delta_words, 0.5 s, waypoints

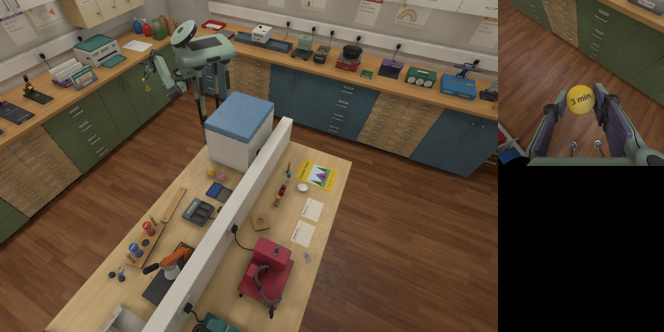R -863 1148 1892, -57 81 -12, -20 0 98, 42. Base. Camera 1384, 1 77 64, 100 -1 0

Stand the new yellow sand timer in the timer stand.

R left 1 down 1 ccw 1 close 10 B654492592
